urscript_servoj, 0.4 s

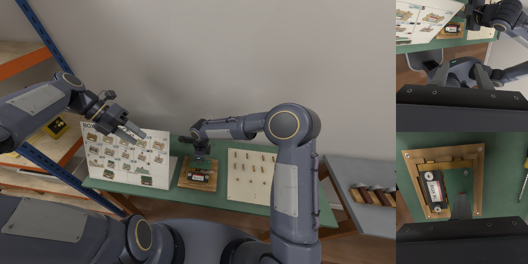R joints -24 54 15 90 -36 54 -30, 439 57 947, 0 0 -100, 100 0 0, 0. L joints 27 -2 6 99 20 93 -22, 334 259 1209, -2 -66 -75, 0 -75 66, 50. Torso joints 577. Base. Camera 49 12 1590, 66 10 -74, 14 -99 0
servoj([-0.4207, 0.9486, 0.2577, 1.5753, -0.6302, 0.9445, -0.5268]) # right
rq_move(255) # right
servoj([0.4701, -0.0389, 0.0993, 1.7197, 0.3404, 1.6153, -0.3872]) # left
rq_move(139) # left
set_torso([0.577])
set_base([0.000, 0.000, 0.0000])

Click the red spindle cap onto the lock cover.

servoj([-0.4187, 0.9488, 0.2590, 1.5729, -0.6261, 0.9506, -0.5312]) # right
servoj([0.4694, -0.0396, 0.1000, 1.7167, 0.3407, 1.6181, -0.3848]) # left
set_torso([0.576])
set_base([0.000, 0.000, 0.0002])
